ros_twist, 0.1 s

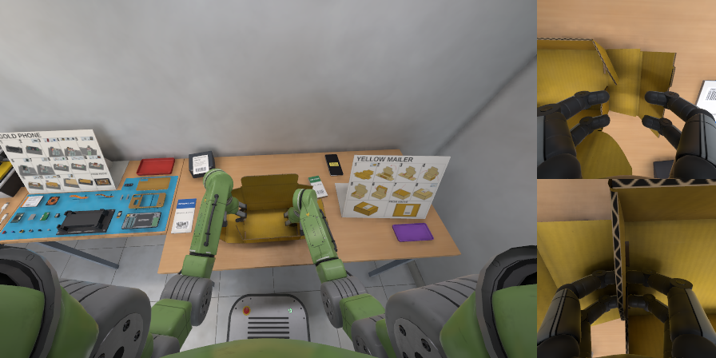R 465 -126 5, 11 0 -99, -6 100 0, 0, tips 19 -9 129, 18 5 129, -18 7 129, -18 -7 129. L 442 155 102, -1 0 -100, -6 100 0, 43, tips 19 30 131, 18 -29 131, -18 -30 131, -18 30 131. Base. Head 0 55. Camera 101 1 863, 57 0 -82, 0 -100 0

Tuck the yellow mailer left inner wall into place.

right_twist: {linear: {x: 0.000, y: 0.000, z: 0.000}, angular: {x: 0.00, y: 0.00, z: 0.00}}
right_gripper: {position: 0.000}
right_thumb: {thumb_x: 0.000, thumb_y: 0.000, thumb_z: 0.000}
right_index: {index_x: 0.000, index_y: 0.000, index_z: 0.000}
right_middle: {middle_x: 0.000, middle_y: 0.000, middle_z: 0.000}
right_ring: {ring_x: 0.000, ring_y: 0.000, ring_z: 0.000}
left_twist: {linear: {x: -0.012, y: 0.108, z: 0.150}, angular: {x: -0.26, y: 0.01, z: 0.00}}
left_gripper: {position: 0.049}
left_thumb: {thumb_x: 0.000, thumb_y: 0.000, thumb_z: 0.000}
left_index: {index_x: 0.000, index_y: 0.000, index_z: 0.000}
left_middle: {middle_x: 0.000, middle_y: 0.000, middle_z: 0.000}
left_ring: {ring_x: 0.000, ring_y: 0.000, ring_z: 0.000}
cmd_vel: {linear: {x: 0.000, y: 0.000}, angular: {z: 0.00}}
head: {pan: 0.00, tilt: 0.00}
